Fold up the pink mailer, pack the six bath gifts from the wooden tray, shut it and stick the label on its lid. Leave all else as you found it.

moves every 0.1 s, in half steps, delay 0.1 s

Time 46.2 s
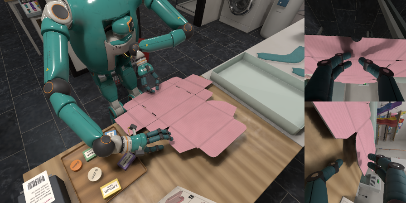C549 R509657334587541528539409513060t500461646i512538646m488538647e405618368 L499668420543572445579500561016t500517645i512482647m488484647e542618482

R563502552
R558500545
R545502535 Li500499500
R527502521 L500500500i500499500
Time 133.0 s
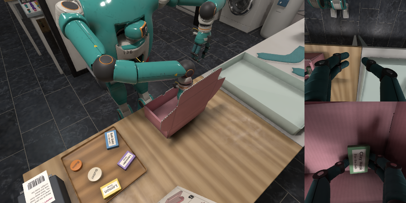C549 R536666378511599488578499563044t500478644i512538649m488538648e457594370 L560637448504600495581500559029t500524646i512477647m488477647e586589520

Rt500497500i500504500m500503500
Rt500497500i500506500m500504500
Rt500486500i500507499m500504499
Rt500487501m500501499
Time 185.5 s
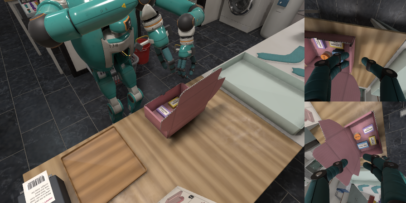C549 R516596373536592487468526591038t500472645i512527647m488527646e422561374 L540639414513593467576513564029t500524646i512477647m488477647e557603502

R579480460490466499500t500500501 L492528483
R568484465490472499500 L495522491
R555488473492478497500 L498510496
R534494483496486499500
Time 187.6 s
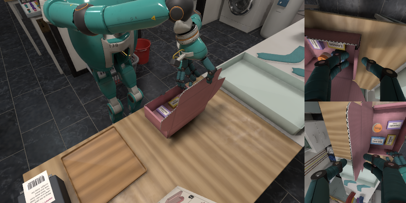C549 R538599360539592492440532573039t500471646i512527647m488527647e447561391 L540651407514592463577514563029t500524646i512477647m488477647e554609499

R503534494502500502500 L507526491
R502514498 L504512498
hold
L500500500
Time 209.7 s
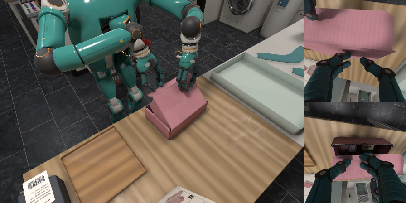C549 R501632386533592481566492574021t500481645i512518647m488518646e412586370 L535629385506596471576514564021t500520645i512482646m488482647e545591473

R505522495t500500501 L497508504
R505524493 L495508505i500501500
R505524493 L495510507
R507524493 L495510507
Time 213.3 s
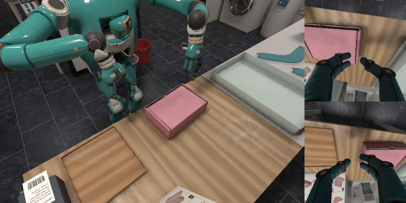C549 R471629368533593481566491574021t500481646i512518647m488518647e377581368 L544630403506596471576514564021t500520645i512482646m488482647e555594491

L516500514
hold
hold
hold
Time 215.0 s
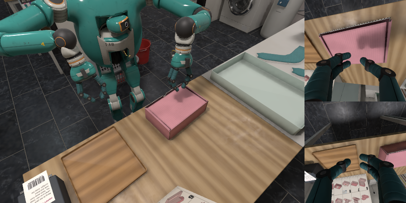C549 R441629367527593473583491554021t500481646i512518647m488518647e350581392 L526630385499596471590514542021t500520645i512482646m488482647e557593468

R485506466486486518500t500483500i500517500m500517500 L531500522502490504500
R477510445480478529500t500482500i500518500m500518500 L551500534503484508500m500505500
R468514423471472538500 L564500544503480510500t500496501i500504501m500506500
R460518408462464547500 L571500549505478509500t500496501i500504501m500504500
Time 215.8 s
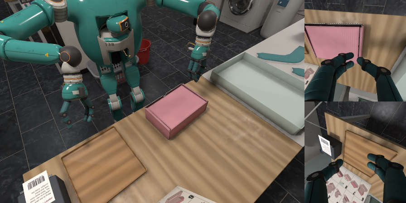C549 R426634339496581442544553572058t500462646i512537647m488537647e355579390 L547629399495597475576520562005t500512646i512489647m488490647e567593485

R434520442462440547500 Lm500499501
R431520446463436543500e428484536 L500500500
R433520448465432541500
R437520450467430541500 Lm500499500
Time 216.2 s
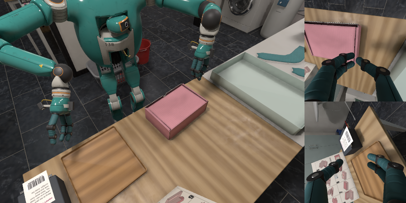C549 R412638324500559419488580558059t500462646i512537647m488538647e345578395 L549629401494597475574521564002t500510645i512490646m488491647e567592487

R440518453467432541500
R440518455467432541500
R447516461471434538500
R458514469476446531500e467530528
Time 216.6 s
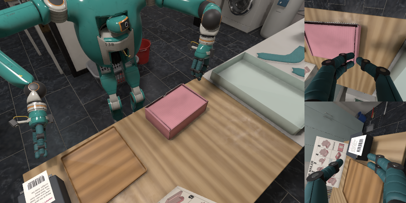C549 R399642313528542414440578518059t500462646i512537647m488538647e332577403 L549629401494597475574521564003t500511645i512490647m488491647e567592487

R469510480483460524500e475540523
R478506483484468520500e479550523
R484502484486474516500e483562524
R486504488490478513500
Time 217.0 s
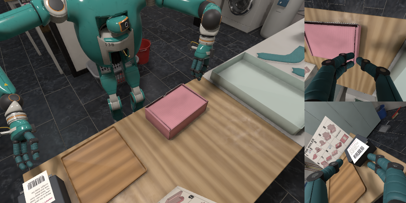C549 R392644308547538420425565487059t500462646i512537647m488538647e327585408 L549629401494597476574521564003t500511645i512490647m488490647e567593487

R485500492491484509500
R489500495
hold
R502496498498500500500
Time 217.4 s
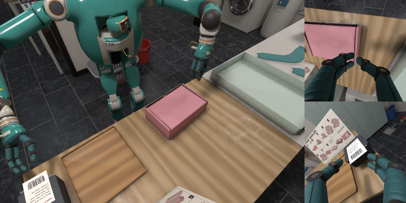C549 R389645306555538425423557472059t500462646i512537647m488538647e325597413 L549629401494597476574521564003t500511645i512490647m488490647e567592487

hold
R500500500
R502504498
R505512489
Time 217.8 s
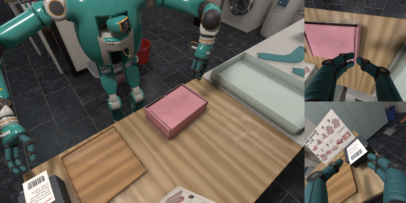C549 R389645306555537425423557472059t500462646i512537647m488538647e325597413 L549629401494597476574521564003t500511645i512490647m488490647e567592487

R509520477
R516526466
R521522459
R523514461e545536476
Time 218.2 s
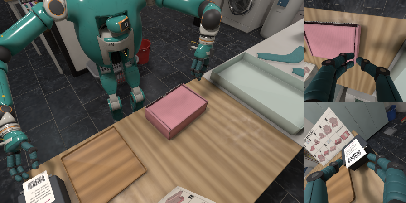C549 R392650300555537425423557472059t500462646i512537647m488538647e329604410 L549629401494597476574521564003t500511645i512490647m488490647e567592487

R522506467
R515504478500502500500
R508500487
hold
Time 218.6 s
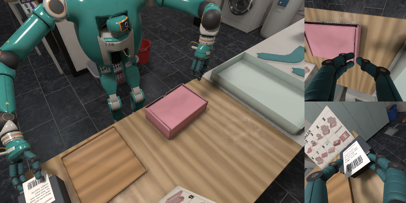C549 R396651294555538425423557472059t500462646i512537647m488538647e338610406 L549629401494597476574521564003t500511645i512490647m488490647e567592487

hold
hold
Rt500506500m500495500
Rt500515501m500490501
Rt500516500m500488500
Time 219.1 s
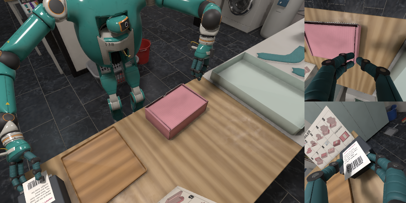C549 R396651294554538425423557472056t500464646i512537647m488536647e338610405 L549629401494597476574521564003t500511645i512490647m488490647e567592487

Rt500516500m500488500
Rt500517498m500487499
Rt500516497m500488499
Rt500515497m500488498
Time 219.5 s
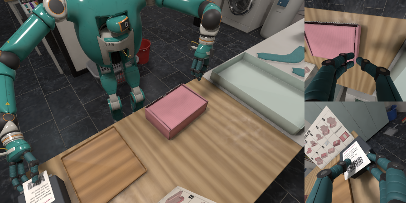C549 R396651294554538425423557472032t500482646i512537647m488523647e338610405 L549629401494597476574521564003t500511645i512490647m488490647e567592487

Rm500488498
Rt500505499m500488497
Rm500490498
Rm500493498
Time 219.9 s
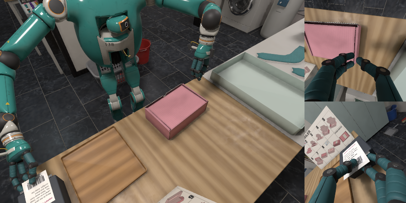C549 R396651294554538425423557472010t500496643i512537647m488508645e338610405 L549629401494597476574521564003t500511645i512490647m488490647e567592487

Rt500500499m500491497
Rm500487495
R499496506m500486494
R496490513t500501499m500485492
R488480520m500485492
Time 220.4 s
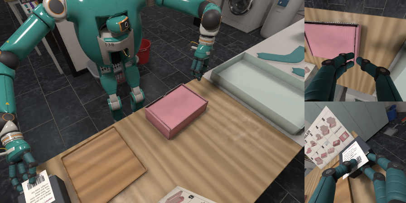C549 R396651294554538425422557472009t500495643i512537647m488506646e338609406 L549630401494597476574521564003t500511645i512490647m488490647e567592487

R481468527t500502500m500487492
R482456529t500504500
R487442526t500506500m500492494
R508446515502498502500t500508499m500495495
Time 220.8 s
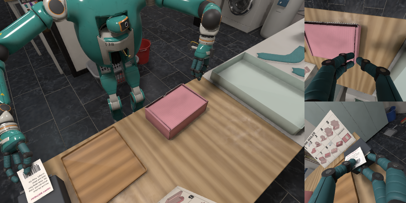C549 R392643299554537425423557472008t500494644i512537647m488500642e330601408 L549629401494597476574521564003t500511645i512490647m488490647e567592487

R529460506504496501500t500509498m500497496
R544476500504496501500t500508497m500497497
R550486498
R552486497502498500500
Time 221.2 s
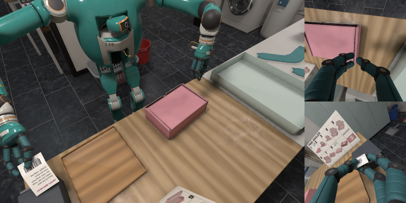C549 R399635301555539427423557472006t500498644i512537647m488504642e330586405 L549630401494597476574521564003t500511645i512490647m488490647e567592487

R552488497502498502500
R566492499504498501500e550452467
R579490502504498501500e556458467
R585492503e564458466
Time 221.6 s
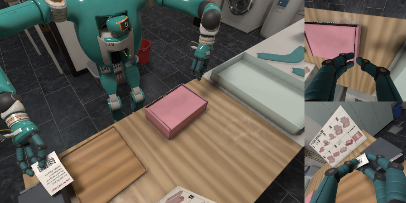C549 R413631300557540428423557471005t500498644i512537647m488504642e339574398 L549629401494597475574521564003t500511645i512490647m488490647e567592487

R602492509502496504500e582452463
R623488516504496503500
R621488531504496501500
R605494545502496504500
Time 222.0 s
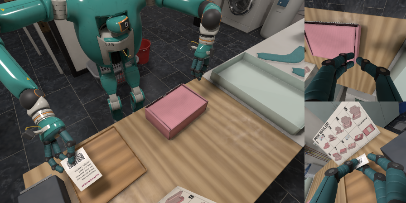C549 R438628303558542430423556470005t500498644i512537647m488504642e357564390 L549629401494597475574521564003t500511645i512490647m488490647e567592486

R588496557
R581496566502500502500
R580500572e557470501
R582498574e552484499
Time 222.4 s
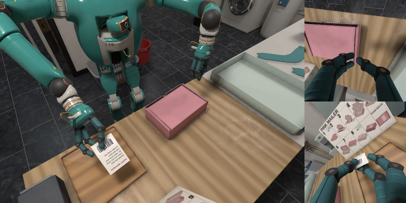C549 R457627316558544432422555469005t500498644i512537647m488504642e374554388 L549629401494597476574521564003t500511645i512490647m488490647e567592486

R585498578e552492499
R585498580e559494501
R583496578 L500498500
R583500580
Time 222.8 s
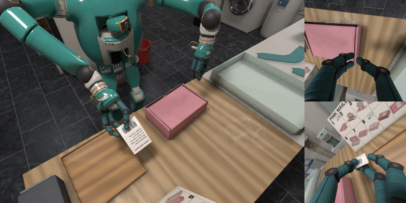C549 R476627333558544432422555469005t500498644i512537647m488504642e386551388 L549629401494597476574521564003t500511645i512490647m488490647e567592486

R583498578
R583500578
R585500582
R590502585
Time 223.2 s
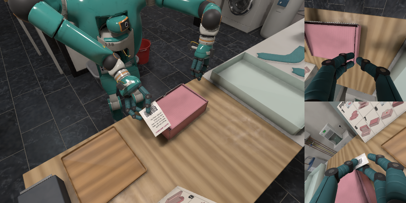C549 R495626351558544432423556469005t500498644i512537647m488504642e403549391 L549629401494597476574521564003t500511645i512490647m488490647e567592486

R592506589500500502500
R595510595
R579518585
R555522566
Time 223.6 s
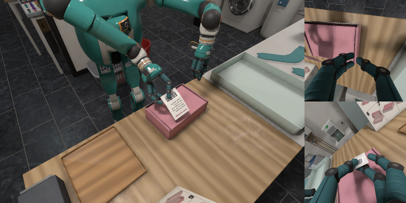C549 R513628368558544432422555469005t500498644i512537647m488504642e424551399 L549629401494597476574521564003t500511645i512490647m488490647e567592486

R522534544
R496552529
R484556520
R486550516
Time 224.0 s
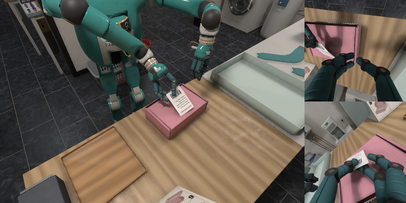C549 R519637380558544432422555470005t500499644i512537647m488504642e433558403 L549629401494597476574521564003t500511645i512490647m488490647e567592486

R490536513
R493524509
R497512504
R498504500
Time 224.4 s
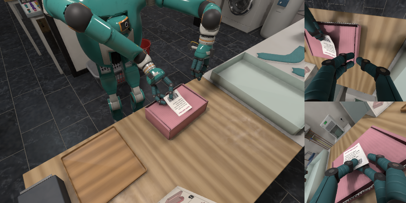C549 R517644383558544432423555469005t500499644i512537647m488504642e434564402 L549629401494597476574521564003t500511645i512490647m488490647e567592486

hold
hold
L487500477498500500500
L474502453496500502500
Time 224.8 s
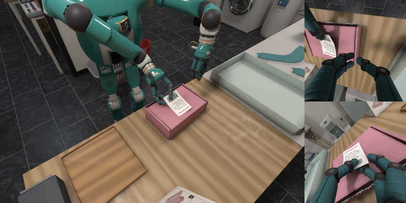C549 R517645383558544432423555469005t500499644i512537647m488504642e434565402 L549629401494597475574521564003t500511645i512490647m488490647e567592486

L461504428495500505500
L453508415493498505500
L444514410491498505500
L443524417491500505500
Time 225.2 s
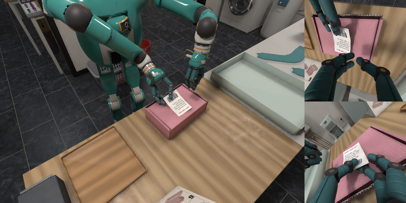C549 R517645383558544432423555469005t500499644i512537647m488504642e434565402 L540631384491595471573526563003t500511645i512490647m488490647e561595474

L449548436493500505500
L460570459
L477574481
L489564493
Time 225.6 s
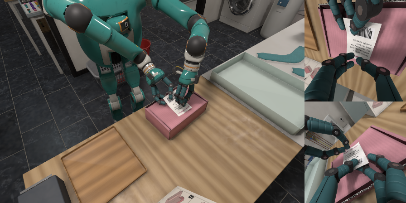C549 R517645383558544432423555469005t500499644i512537647m488504642e434565402 L530640372488594468572530562003t500511645i512490647m488490647e552600463

L498546498
L498528502
L498526500t500505503
Lt500507504
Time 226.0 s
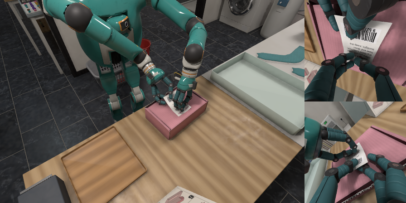C549 R517644383558544432423555469005t500499644i512537647m488504643e435565403 L529648371488593466572531562000t500505642i512490646m488490647e550604464

L498524500t500509505
Lt500510505i500501501
Rt500489501m500497501 Lt500512506
Rt500490500m500495501 Lt500513506
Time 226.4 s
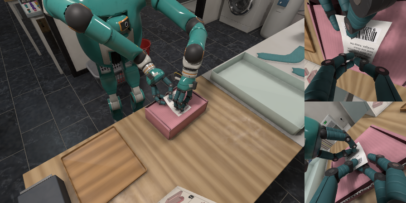C549 R517645383558544432423555469005t500498644i512537647m488504643e435565402 L529648371488593466572532562000t500505642i512490646m488490647e550604464

Rt500492498m500494501 Lt500514506
Rt500490499m500493500 Lt500515506
Rt500485501m500493498 Lt500516507
Rt500485503m500494496 Lt500517507
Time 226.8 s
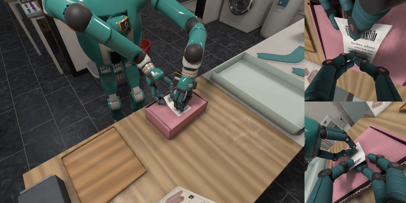C549 R516645383558544432422555469016t500486643i512537647m488502645e434565402 L529648371488593466572531562000t500506643i512491647m488490647e550604463

Rm500500497 Lt500518507
Rm500504499 Lt500519507i500499500
Rt500496500m500504499 Lt500520508
Rt500495500m500502500 Lt500521508
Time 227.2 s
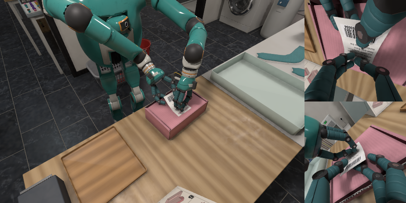C549 R517645383558544432423555469029t500474646i512537647m488502643e434565402 L529648371488593466572531562000t500506643i512491647m488490647e550604463

Rt500494500 Lt500522508
Rt500495500
Lt500522507
Rt500498500 Lt500523507
hold
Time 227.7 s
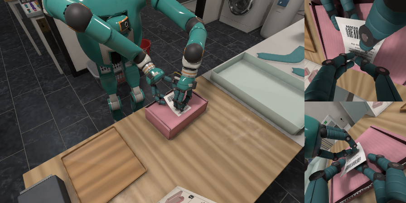C549 R517645383558544432423555469036t500467646i512537647m488503643e434565402 L528647371488593466572532562000t500508644i512490647m488490647e550604463

R501500496t500499500
R503502494 Lt500523507
hold
hold
R502500498
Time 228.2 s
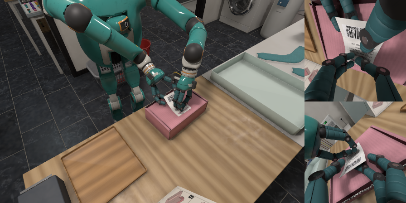C549 R517645382558544432423555469037t500466646i512537647m488503643e434565402 L528647371488593466572532562001t500508644i512490647m488490647e550604463

hold
R498500502
R491500509 Lt500523507
R486500516
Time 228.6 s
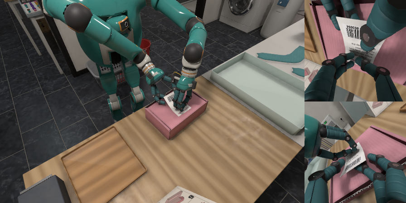C549 R516644383558544432423555469037t500466646i512537647m488503643e434565402 L528647371488593466572532562001t500508644i512490647m488490647e550604463

R482502520
R479502523
R479502523
R477496513
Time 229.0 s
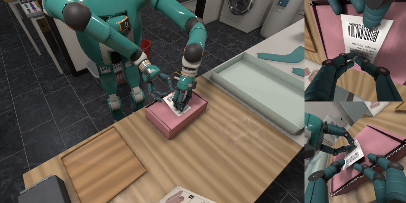C549 R512644389559544432423555469037t500466646i512537647m488503643e434564402 L528647371488593466572532561001t500509644i512490647m488490647e550604463

R475490495
R467484476504504499500e474474487
R457480461509512495500
R452478440521524489500
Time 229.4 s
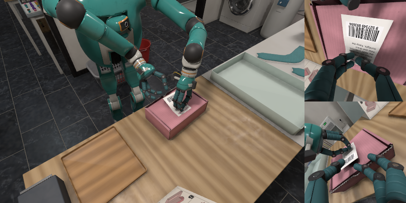C549 R504641387557544431423557472037t500466646i512537647m488503643e430560400 L528647371488593466572532561001t500509644i512490647m488490647e550604463

R447480414532536486500
R447482404540544481500 L504520503506500497500
R448486408542548479500 L504502501513500492500
R449488416542548480500 L506490499521500487500t500522506
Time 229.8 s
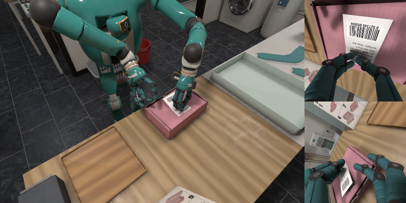C549 R492637369544556429428569510037t500466646i512537647m488503643e414556393 L528647371489594468573530562003t500510645i512490647m488490647e550603463

R450488422544548480500 L506486499526502481500t500518504
R453488431542546479500 L500490500527502478500t500509501
R459492445538542481500 L498492496526500481500t500492498
R466496456532534486500 L498498498519500488500t500483496
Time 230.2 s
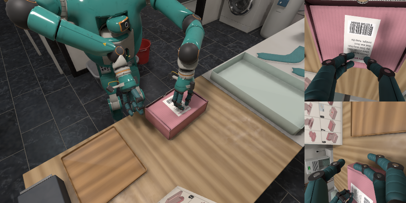C549 R480635352530571437452568555037t500466646i512537647m488503643e400554389 L529644371503599486576507565022t500530650i512490647m488490647e544596453

R476500467523526489500 L500502500509500495500t500483496
R486502482515516492500 Lt500489497
R493504493 Lt500495498
R498504498500502500500
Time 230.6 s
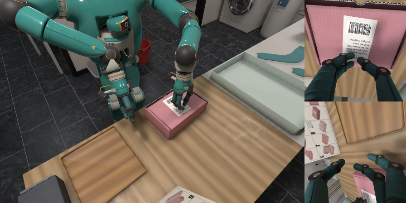C549 R475634346526579444468562572037t500466646i512537647m488503643e394554388 L529643371507599492576500565005t500512646i512490647m488490647e538593449

R500504500
hold
hold
hold
R498504502 L498506500
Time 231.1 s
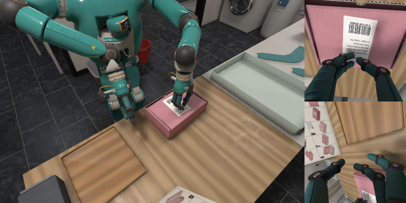C549 R475634346525578443468562572037t500466646i512537647m488503643e394554388 L529643371507599492576500565003t500511645i512490647m488490647e538593449

hold
R500504502
hold
hold
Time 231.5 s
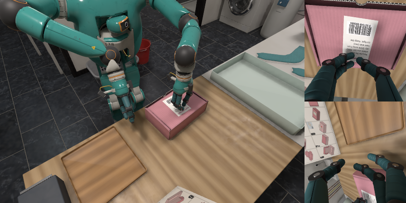C549 R475634347525578443468562572037t500466646i512537647m488503643e393555388 L529644371507599492576500565003t500511645i512490647m488490647e538593449

Rt500501500i500494500m500515504 L504506498t500503500i500497500m500497500
Rt500493500i500503500m500535504 L505508495t500512500i500488500m500488500
Rt500491500i500504500m500532504 L505510493t500518500i500482500m500482500
Rt500492500m500527501 L503516494t500515500
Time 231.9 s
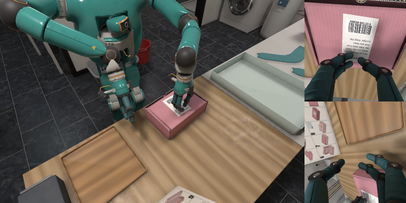C549 R475634347525578443468562572048t500464646i512536647m488522647e394555388 L529645370506600492576500565015t500517646i512485647m488485647e538593448

L504526498
L502532500
Ri500501500 L500526502
R500504498m500501500 L500522502
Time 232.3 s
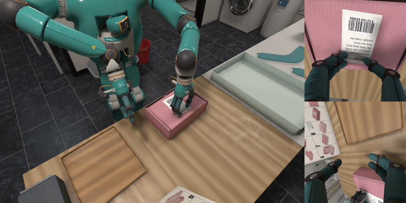C549 R475634347525578443468562572065t500458646i512540647m488540647e394554388 L530647369507599492576500565038t500528645i512474646m488473647e537594448

L499506504i500497501
L497490508
L488484516i500497502e520492512
R500496502500500500500 L481482523i500498501e520494516
